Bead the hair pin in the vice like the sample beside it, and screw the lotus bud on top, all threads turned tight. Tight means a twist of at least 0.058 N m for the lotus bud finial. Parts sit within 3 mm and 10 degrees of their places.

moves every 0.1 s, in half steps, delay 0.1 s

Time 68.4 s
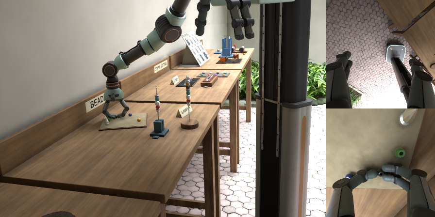C516 R438620644500600500401500487008t500486629i512511630m488511630e506520638 L528510428500600500456500590126t500575645i512426647m488426647e593405432

R507446494500498500500
R517426483500494500500
R532416465500488500500t500503499i500497499
R547416449500482500500
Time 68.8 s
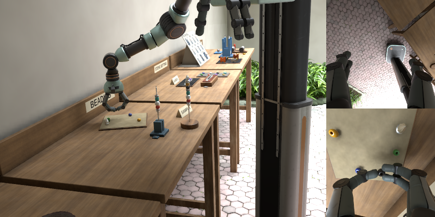C516 R440608642500600500401500484007t500486629i512510631m488510630e511518646 L528510428500600500456500590126t500575645i512426647m488426647e593405432

R558422434500480500500
R561428427498478499500
R562436425498476499500
R564438425498474499500
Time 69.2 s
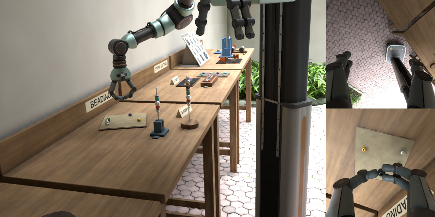C516 R452593629499600501405500469007t500486629i512510631m488510630e520509659 L529510428500600500456500590126t500575645i512426647m488426647e593405432

R566440424498474499500
R568442425498472499500
R571444424498474499500
R571448424501476498500
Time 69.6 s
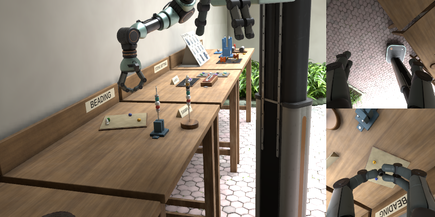C516 R466581613499600500413499452007t500486629i512510631m488510630e523502665 L528510428500600500456500590126t500575645i512426647m488426647e593405432

R573454424501478498500
R576456421500478500500
R574464427498482499500
R564472436498488499500
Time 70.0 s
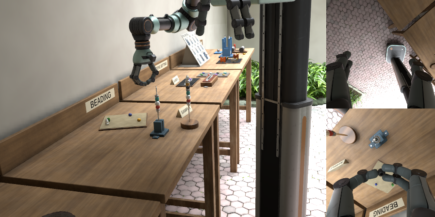C516 R481572597499600500421500438007t500486629i512510631m488510630e531512659 L528510428500600500456500590126t500575645i512426647m488426647e593405432

R549484454500494500500
R533496469
R518504485
R508506496501500498500
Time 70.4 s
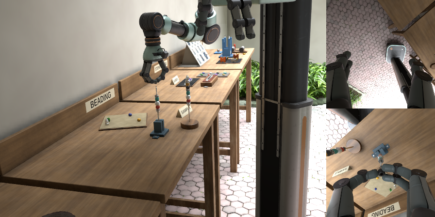C516 R490569588499600500424499435007t500486629i512510631m488510630e548527640 L529510427500600500456500590126t500575645i512426647m488426647e593405432

R502504501
Rt500503499i500496498m500497498
hold
hold
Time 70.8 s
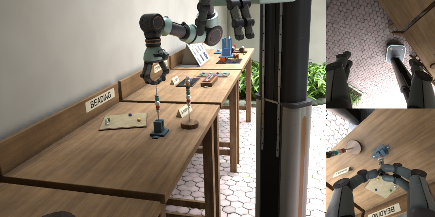C516 R490570588500600500424500435007t500486629i512510630m488510630e549528639 L529510427500600500456500590126t500575645i512426647m488426647e593405432

R503504503
R501510503
R501514503
R502514501
